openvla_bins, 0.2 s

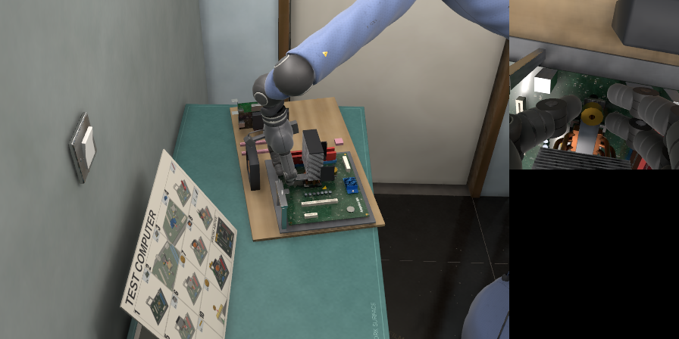R 83 9 1598, 19 73 66, -23 -62 75, 23, tips 0 -24 176, 15 22 178, -15 22 178. Base. Camera 1939, -3 -74 -67

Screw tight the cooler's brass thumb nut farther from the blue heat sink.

129 129 127 127 108 110 38 128 128 128 128 128 128 128 128 128 128 128 128
